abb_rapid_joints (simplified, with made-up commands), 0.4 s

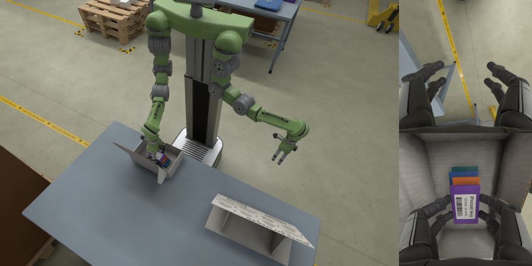R joints -24 -2 59 48 49 -133 -106, 500 -9 861, 0 0 -100, -100 1 0, 47, tips 19 -32 146, 18 32 146, -18 32 146, -18 -32 146. L joints 74 -6 79 34 51 -135 -39, 204 640 918, 0 0 -100, -96 27 0, 80, tips 19 48 147, 18 -48 147, -18 -48 147, -18 48 147. Torso joints 714. Base. Camera 974 479 1959, -54 -25 -80, -45 89 2
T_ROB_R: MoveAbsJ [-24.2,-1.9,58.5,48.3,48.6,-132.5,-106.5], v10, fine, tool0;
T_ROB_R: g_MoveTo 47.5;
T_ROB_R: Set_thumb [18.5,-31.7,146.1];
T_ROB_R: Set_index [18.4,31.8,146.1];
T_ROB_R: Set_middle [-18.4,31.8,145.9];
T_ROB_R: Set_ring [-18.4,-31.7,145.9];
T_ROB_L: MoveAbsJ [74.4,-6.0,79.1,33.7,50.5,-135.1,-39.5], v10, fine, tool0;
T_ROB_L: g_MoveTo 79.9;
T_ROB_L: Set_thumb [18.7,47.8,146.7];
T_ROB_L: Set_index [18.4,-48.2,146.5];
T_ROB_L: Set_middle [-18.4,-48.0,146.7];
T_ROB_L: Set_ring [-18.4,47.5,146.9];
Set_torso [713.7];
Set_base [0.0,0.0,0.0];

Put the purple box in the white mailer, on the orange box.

T_ROB_R: MoveAbsJ [-24.1,-2.0,58.6,48.3,48.7,-132.6,-106.5], v10, fine, tool0;
T_ROB_R: g_MoveTo 53.7;
T_ROB_R: Set_thumb [18.5,-35.6,146.3];
T_ROB_R: Set_index [18.4,34.9,146.3];
T_ROB_R: Set_middle [-18.4,35.9,146.2];
T_ROB_R: Set_ring [-18.4,-35.7,146.1];
T_ROB_L: MoveAbsJ [74.4,-6.1,79.1,33.7,50.6,-135.2,-39.5], v10, fine, tool0;
T_ROB_L: Set_thumb [18.7,47.6,147.1];
T_ROB_L: Set_index [18.4,-47.9,146.5];
T_ROB_L: Set_middle [-18.4,-47.7,146.7];
T_ROB_L: Set_ring [-18.4,47.8,146.9];
Set_base [0.1,0.0,0.0];
